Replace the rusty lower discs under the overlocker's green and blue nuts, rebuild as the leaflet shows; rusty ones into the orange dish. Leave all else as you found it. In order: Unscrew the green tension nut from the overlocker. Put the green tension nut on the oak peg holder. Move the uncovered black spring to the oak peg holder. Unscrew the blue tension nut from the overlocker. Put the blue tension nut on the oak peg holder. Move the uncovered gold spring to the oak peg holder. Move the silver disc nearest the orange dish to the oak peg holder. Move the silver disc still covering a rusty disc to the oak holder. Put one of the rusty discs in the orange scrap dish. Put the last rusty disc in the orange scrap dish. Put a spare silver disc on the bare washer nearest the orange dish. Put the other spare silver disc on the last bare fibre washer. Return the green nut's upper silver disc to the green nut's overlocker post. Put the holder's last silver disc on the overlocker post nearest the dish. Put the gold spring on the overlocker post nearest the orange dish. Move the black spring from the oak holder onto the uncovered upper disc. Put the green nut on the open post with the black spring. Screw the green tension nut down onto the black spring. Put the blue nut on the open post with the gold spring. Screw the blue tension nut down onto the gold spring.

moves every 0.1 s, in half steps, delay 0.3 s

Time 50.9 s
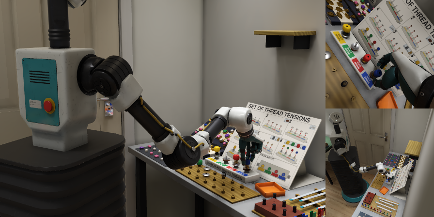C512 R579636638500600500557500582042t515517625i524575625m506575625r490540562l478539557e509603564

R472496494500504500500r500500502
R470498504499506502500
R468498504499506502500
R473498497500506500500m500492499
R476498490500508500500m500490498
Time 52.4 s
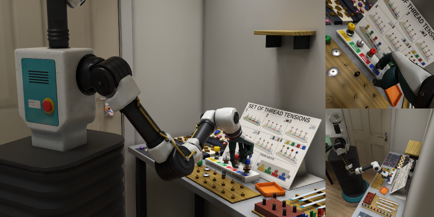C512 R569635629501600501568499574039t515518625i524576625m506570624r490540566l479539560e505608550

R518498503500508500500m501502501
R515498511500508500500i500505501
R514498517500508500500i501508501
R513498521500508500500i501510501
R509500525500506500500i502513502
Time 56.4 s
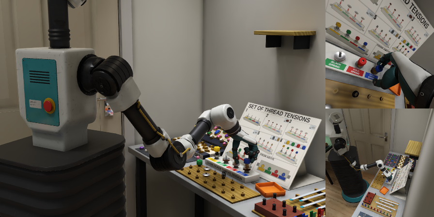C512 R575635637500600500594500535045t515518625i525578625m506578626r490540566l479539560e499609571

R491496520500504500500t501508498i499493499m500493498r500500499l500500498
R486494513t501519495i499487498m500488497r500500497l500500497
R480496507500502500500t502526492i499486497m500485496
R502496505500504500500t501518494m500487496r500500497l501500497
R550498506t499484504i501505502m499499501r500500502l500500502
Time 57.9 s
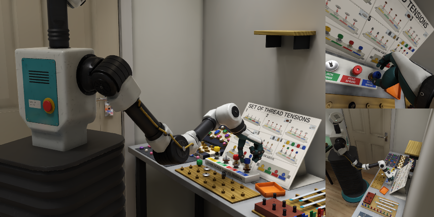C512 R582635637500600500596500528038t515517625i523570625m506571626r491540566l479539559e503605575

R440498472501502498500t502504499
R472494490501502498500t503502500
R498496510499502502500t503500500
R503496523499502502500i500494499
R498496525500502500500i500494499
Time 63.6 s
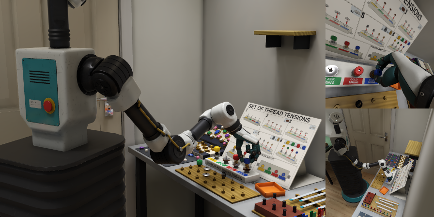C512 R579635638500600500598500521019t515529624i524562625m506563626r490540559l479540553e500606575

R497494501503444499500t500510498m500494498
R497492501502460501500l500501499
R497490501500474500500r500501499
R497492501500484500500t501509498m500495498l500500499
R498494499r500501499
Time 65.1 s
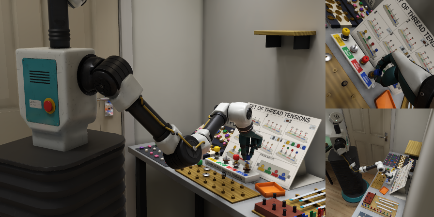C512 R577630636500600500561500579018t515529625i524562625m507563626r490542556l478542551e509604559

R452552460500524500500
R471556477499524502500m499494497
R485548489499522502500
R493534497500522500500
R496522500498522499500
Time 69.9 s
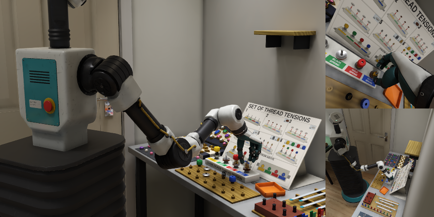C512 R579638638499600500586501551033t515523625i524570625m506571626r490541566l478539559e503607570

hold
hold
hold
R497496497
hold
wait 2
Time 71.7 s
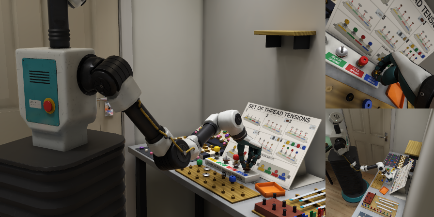C512 R579640638500600500586500551010t515533625i524557626m506558627r490541566l479539560e502607570

Rt501509498i499499499m500496499r500500497
Rt500507499m500497499l501500497
Rt500506499r500500497
Ri500496499l500501498
Rr500501498
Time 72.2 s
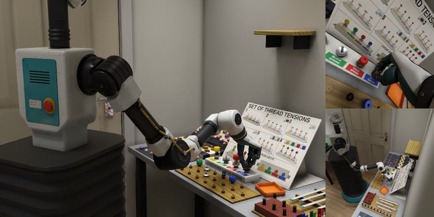C512 R579640638500600500586500551009t516534624i524557626m506557626r490540564l479539558e502607569

hold
R498490499
R498480499
R498464499m500496498r500500499l500500499
R496450498
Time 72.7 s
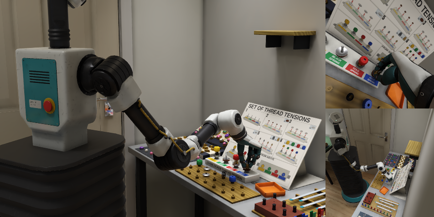C512 R579640638500600500586500551008t516533625i524556626m507557626r490541561l478540556e502607569

R492450492
R490460478t500507498
R484476456
R478490436r500501499
R472506423l501501499
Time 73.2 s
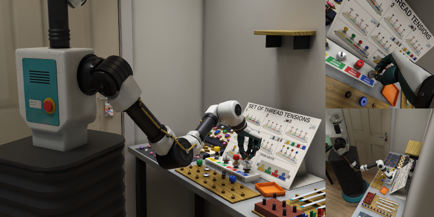C512 R578629636500600500586500551008t516533625i524556626m507557626r490541560l478540555e505606567

R468522417
R470536428
R477546447
R485548465
R491544481
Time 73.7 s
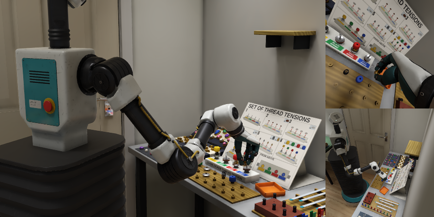C512 R571633616500600500586500551008t516533625i525556626m507557626r490542559l479541554e506607540

R497534492
R498522499
R498510499
hold
hold
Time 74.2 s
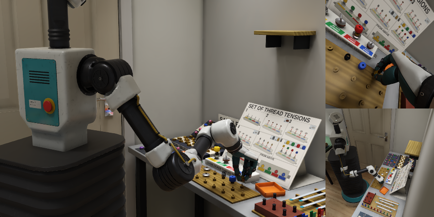C512 R569644611500600500586500551008t516533625i525556626m507557626r490542559l479541554e503607533

hold
hold
hold
R498498504
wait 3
R497500501
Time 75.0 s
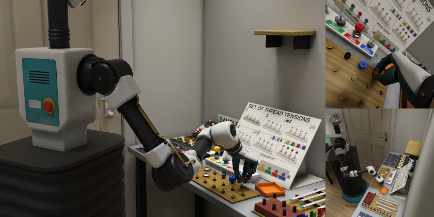C512 R570645611500600500586500551008t516533625i525556626m507557626r490542559l479541554e502608534

R497504501
R497504501
R499502502
R499500502
R497500501
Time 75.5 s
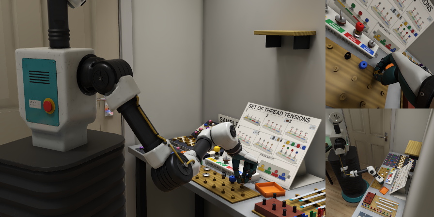C512 R569646611500600500586500551008t516533625i525556626m507557626r490542559l479541554e501608534

R497502501
R497504501
hold
hold
R500498500
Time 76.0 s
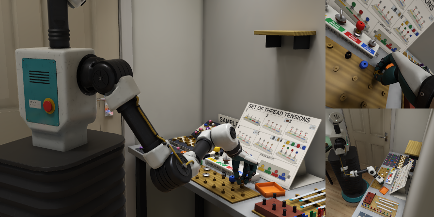C512 R569647611500600500586500551008t516533625i525556626m507557626r490542559l479541554e501609534

hold
Rt500506499i499498499m499497499
Rt500502500i500499500m500499500
R497496501t500499500i500501500m500501500
R497494501t500497500i500503500m501503500
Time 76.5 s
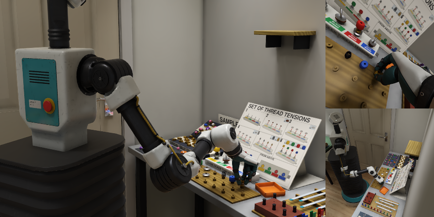C512 R570647611500600500586500551008t516533625i524556626m507557626r490542559l479541554e501609534

R497492501t500495500i500505500m500505500
R497476501t500486499i500516499m500516499r500499503l500499502
R497458501t500491499i499514499m500513499r500498503l500498503
R498442504500498500500i499509499m500508499r500498504
R501432509500494500500m500501500r500499503l501499503
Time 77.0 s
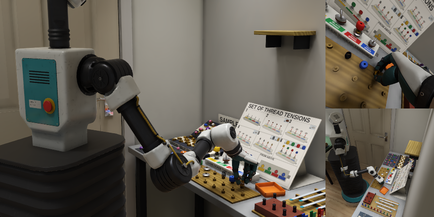C512 R569645611500600500586500551023t516526625i525564626m507565626r490542560l479541554e502608534

R507430520500494500500
R509438530500494500500r500500502
R511460535500494500500l500500501
R511480535500494500500
R506494527500494500500
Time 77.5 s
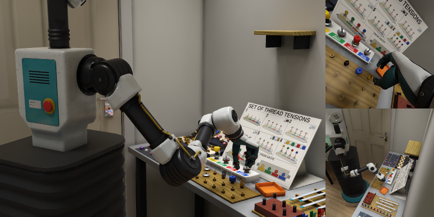C512 R571629615500600500584500554036t515521624i524573625m507572625r490540565l479539558e509604536

R503502514500494500500
hold
hold
hold
hold
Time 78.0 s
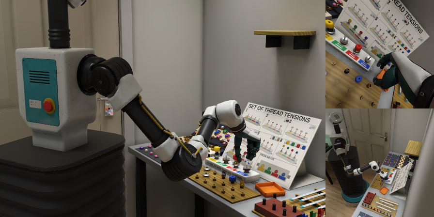C512 R573628621499600500581500558036t515521624i524573625m507572625r490540566l479539559e509605544

hold
Rt499497501i499504502m499496498
Rt499487502i497515503m498483487
Rt500476501i496524501m499476471
Rt500472498i493526497m500478457
Rt500480497i494517496
hold
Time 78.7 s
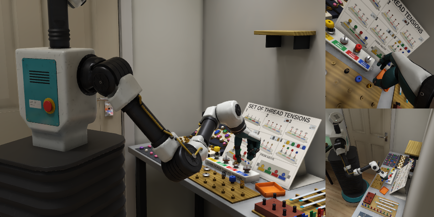C512 R573628621500600500581500558044t515513626i522584628m505560616r490540566l479539559e509605544

Rm500499494
Rm501500496
R499498502t500505501i500495501
R501498509500498500500t500511501i500489501
R502496516500494500500t500514501i500486501
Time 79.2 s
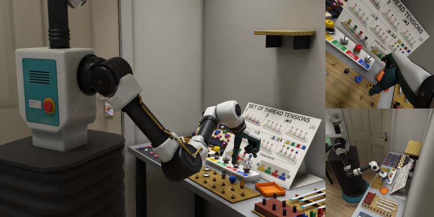C512 R573628621500600500581500558071t515488623i515605624m506543577r490540566l479539559e509605544

R506496522501494498500t500512497i500487493
R507498525501494498500t500510491i500487486
R507500525500494500500t501512483i501489484
R507498525500496500500t501509486i501490490
R507500525500496500500t501511491i501497496
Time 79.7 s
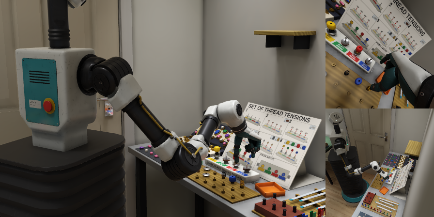C512 R574628624500600500579500561045t515505623i515586621m507543575r490540566l479539559e509605549

R506502522500494500500t500504497i500497499
R505502524501494498500t500503499i500497500
R507502525501494498500i500498499
R506506522t500506498i501493497m500500497r500501498l500501499
R504508521500494500500t500501499i500497499m500500499r500501500l500501500
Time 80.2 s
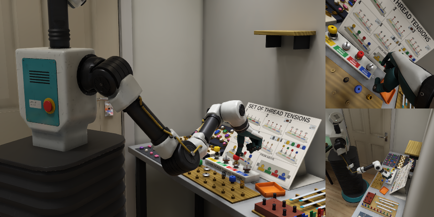C512 R577629631499600500576500565025t516519607i516575608m507543575r490540566l479539559e508605558

R503512519500494500500t501505499i501494499m500500498r500500498l500501499
R504514515501494498500t501499500i500501501m500500501r500500501l500500501
R502518510501494498500t500499501i499503501
R499520506
R499522502500498500500
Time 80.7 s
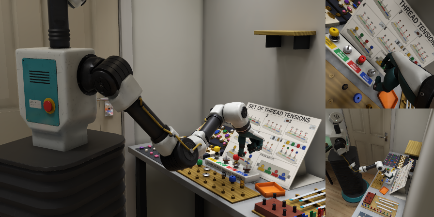C512 R579632637500600500572500569017t517524606i517568606m507543573r490540564l478540558e508604564

R498520499
R496520498
R496522500
R497522501
R498520499
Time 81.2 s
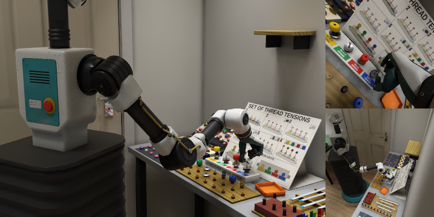C512 R579639638500600500570500571021t517522607i517572607m507543574r490540566l478539559e506605565

R498516499
R496512498
hold
hold
hold
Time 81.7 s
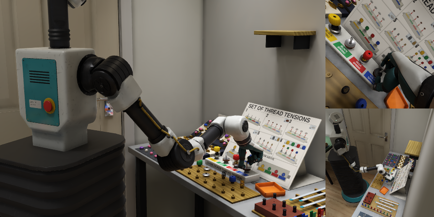C512 R579645638500600500570500571021t517522607i517572607m507543574r490540566l478539559e505606566

hold
hold
R497496497
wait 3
Rt501505500i501495500
hold
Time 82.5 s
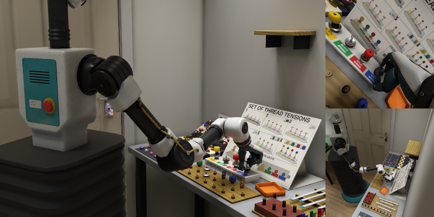C512 R579646638500600500570500571021t517522607i517572607m507543574r490540566l478539559e505606565

hold
Rt500502500i500496501
Rt500497500i499500500
Rt500498499i500499499m500500499r500500499l501500499
Rt500501499i501498499m500500498r500500498l501500498
Ri500498500m500500497r500500497l500500498
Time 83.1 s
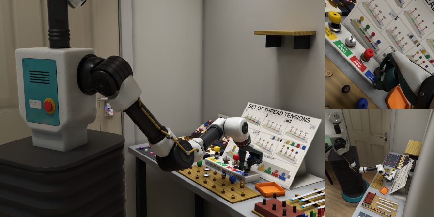C512 R579646638500600500570500571014t517526607i517566608m507543574r490540566l478539559e505606565

Rt500504501m500500502r500500501l500500501
Rt500501500m500500502l500500501
Rm499500500r499500500l501500500
Rm500500497r500500498l500500498
R497492501
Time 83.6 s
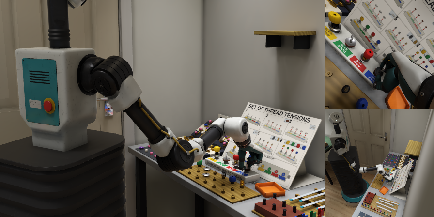C512 R579645638500600500570500571013t517526607i517566608m507543573r490540564l479539558e505606565

R497484501
R498474499
R498466499
R496462498
R496462498
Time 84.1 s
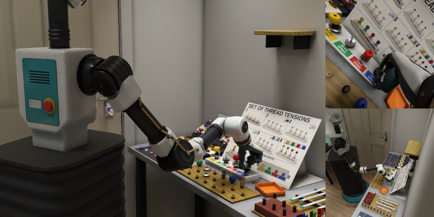C512 R579644638500600500570500571014t517526607i517566608m507543571r490540563l478539557e505606565

R488466502500496500500
R473468508500490500500
R452478514500486500500t499500499m500500499r500501499
R430490522500484500500
R413504526500484500500
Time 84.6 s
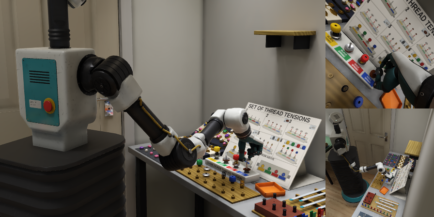C512 R578635638500600500569500572014t517526607i517566608m507543571r490540563l478539557e507605564

R408518528500484500500
R415534526500484500500
R432544521500486500500
R455548513500486500500
R473546506500484500500
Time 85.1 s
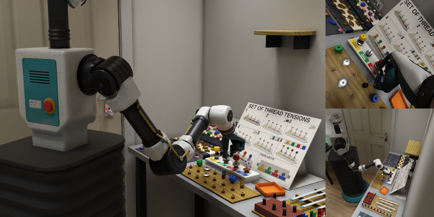C512 R560636644500600500559500581014t517526606i517566608m507543570r490541562l478539557e497611566

R486534503500484500500
R493522501500486500500
R496512500500488500500
hold
hold
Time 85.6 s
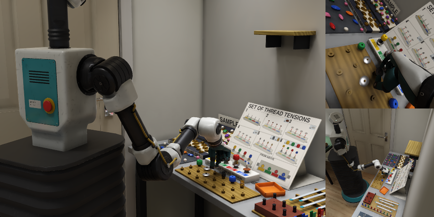C512 R549649647500600500545500589014t517526606i517566608m507543570r490541562l478539557e488615566

hold
R500498500
R499502502
R497504501
R497504501
R498502499
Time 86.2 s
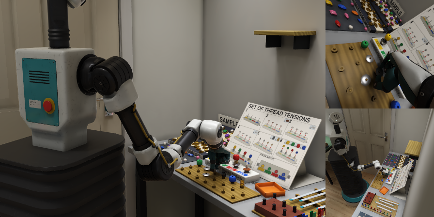C512 R549650647500600500542500591014t517526606i517566608m507543570r490541562l478539557e489615566

R498500499
R498500499
hold
hold
hold
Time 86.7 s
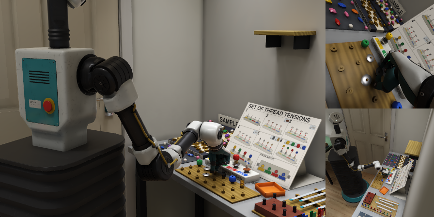C512 R549652647500600500542500591014t517526606i517566608m507543570r490541562l478539557e489615566

R498498499
R498500499
hold
hold
hold
R497496501i500499499
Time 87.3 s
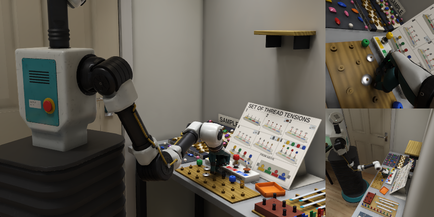C512 R549652647500600500542500591014t517526606i517566608m507543570r490541562l478539557e489615565

R497494501i500499500
Rt500498500i500502500
R498490499t499495501i499505500
R498476499t499495500i499506500
R497458501500502500500t500498500m500500502r500500502l500500501
R503440508500510500500i500502500m500500503l500500502
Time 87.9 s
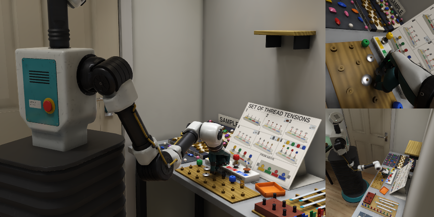C512 R549652648500600500542500591017t517523606i517568608m507543570r490541562l478539557e489615566

R510432517500518500500m500500503
R525434537500522500500m500500502r500500502
R540446554500522500500l501500501
R543466562500524500500m500500501r500499501
R540486559500524500500
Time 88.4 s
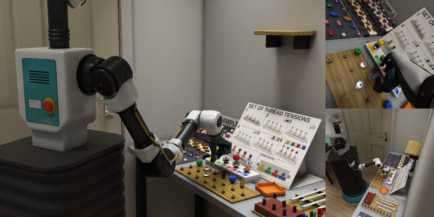C512 R552637652500600500552500586021t516521606i517572608m507543573r490541565l478539559e491612573

R532504547501522498500
R522516529499520497500
R509530515501514498500
R500536504
R497538497
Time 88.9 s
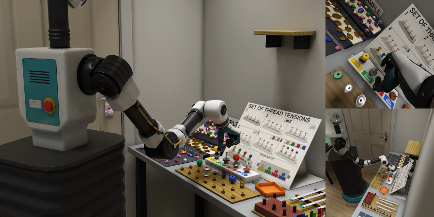C512 R562636665500600500568500573021t517521606i517572608m507543574r490540566l479539559e493603590

R497530497500500500500
R498520499
R497510501
R497502501
hold
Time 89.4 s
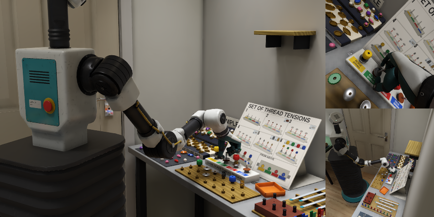C512 R563644666500600500570500571021t517521606i517572608m507543574r490540566l479539559e492604590

R496496498
hold
Rt501505500i501495500
hold
Ri500495500
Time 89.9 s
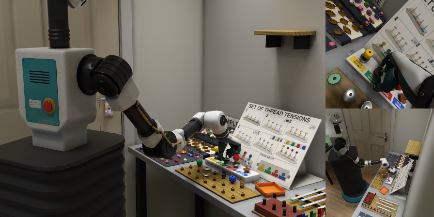C512 R563646666500600500570500571021t517521606i517572608m507543574r490540566l479539559e492604590

Rt500502500i500496500
Rt500499500i500499500
Ri500499499m500500499r500500499l500500499
Rm500500498r500500498l500500498
Rt500501499i501497499m500500497
Rr499501498l500500498
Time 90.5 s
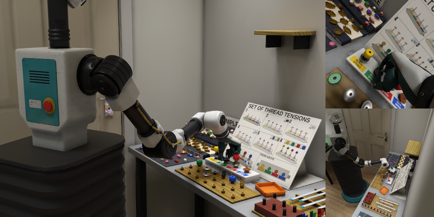C512 R563645666500600500570500571014t517525606i517566608m507543574r490540566l479539559e492604590

Rt500501500i500498500m500500498
hold
Rr500500499
R498488499
R498478499
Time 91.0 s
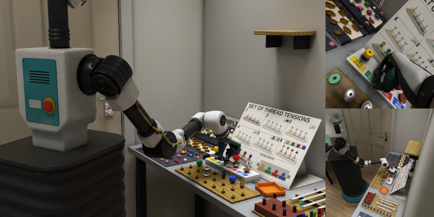C512 R563645666500600500570500571014t517525606i518565608m507543570r490541563l479539557e492604590

R498468499
R496464498
R496464498
R494464498
R481468494498494499500
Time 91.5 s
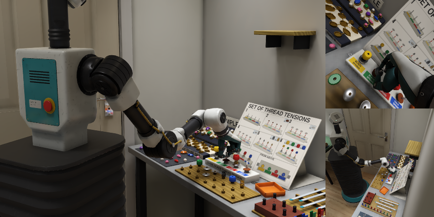C512 R563641666500600500570500571014t517525607i517565608m507543570r490541562l479539556e493604590

R464474487498486499500
R440484477500484500500
R420494468500484500500
R408512465500484500500
R408526465500484500500
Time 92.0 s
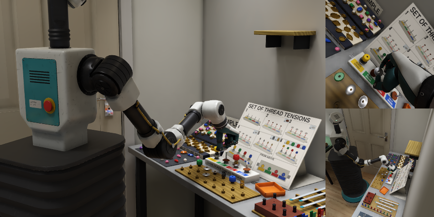C512 R559634665500600500567500574014t517525607i517565608m507543570r490541562l479539556e492605589

R424540469499486502500
R440548477499486502500
R462548486500484500500
R479542493500484500500
R493530497499484502500
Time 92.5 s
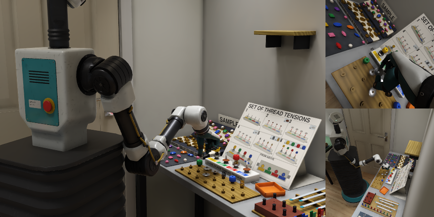C512 R538639656501600500555500583014t517525607i517565608m507543570r490541562l479539556e477616578

R496518498499486502500
R498506499500492500500
hold
hold
R497500501
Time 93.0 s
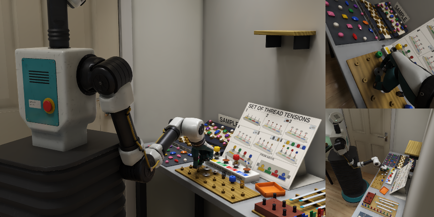C512 R532650654500600500542500591014t517525607i517565608m507543570r490541562l479539556e474618572

R497502503
R497504503
R497502501
R498502499
R498502499
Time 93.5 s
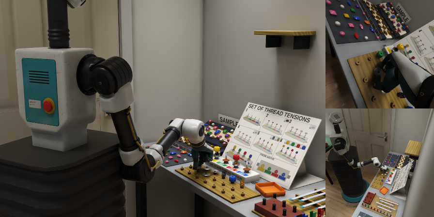C512 R532651654500600500542500591014t517525607i517565608m507543570r490541562l479539556e474618572

hold
hold
hold
R498500499
hold
